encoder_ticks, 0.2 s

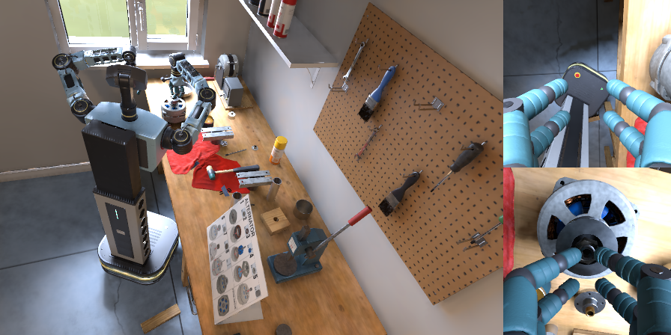R joints 105 10 -89 67 103 -99 11, 521 -19 167, -1 0 -100, 68 73 0, 11, tips 18 -13 129, 19 14 130, -19 16 130, -19 -16 130. L joints 114 52 -88 114 -68 103 6, 397 181 200, 2 2 -100, 51 -86 0, 36, tips 19 26 131, 19 -26 131, -19 -26 131, -19 25 131. Torso joints 674. Base. Camera -919 -617 1281, 69 3 -72, 24 -95 19
3246,2166,1031,2805,3217,922,2168,11,18,-13,129,19,14,130,-19,16,130,-19,-16,130,3349,2635,1050,3347,1269,3223,2114,36,19,26,131,19,-26,131,-19,-26,131,-19,25,131,674,0,0,2048

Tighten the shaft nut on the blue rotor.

3254,2200,1018,2867,3233,937,2641,18,18,-17,131,19,17,131,-19,16,130,-19,-16,130,3349,2634,1050,3345,1269,3223,2113,36,19,26,131,19,-26,131,-19,-25,131,-19,25,130,674,0,0,2048
